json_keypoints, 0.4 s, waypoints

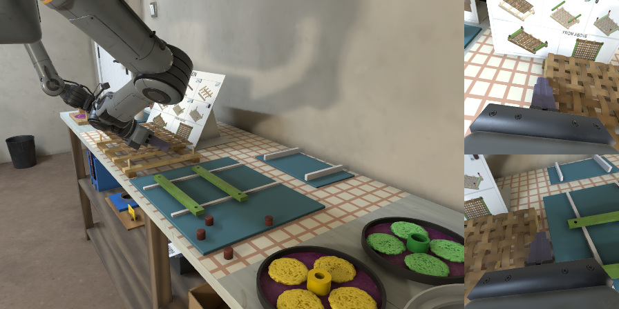R 390 186 80, 82 4 -57, 5 -100 1, 0. L 366 556 81, 82 6 -57, 7 -100 -1, 0. Base. Camera 50 -813 418, 48 81 -33, 86 -50 0
{"right": {"points": [292.1, 181.2, 149.3, 389.7, 195.7, 80.3, 390.8, 175.7, 80.6]}, "left": {"points": [267.7, 549.2, 149.3, 366.6, 546.4, 80.7, 365.3, 566.4, 80.9]}, "base": [0.0, 0.0, 0.000]}

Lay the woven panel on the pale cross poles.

{"right": {"points": [291.1, 181.6, 134.3, 388.5, 197.5, 65.3, 389.8, 177.5, 65.4]}, "left": {"points": [269.4, 545.7, 133.2, 368.3, 541.4, 64.6, 367.1, 561.4, 64.6]}}
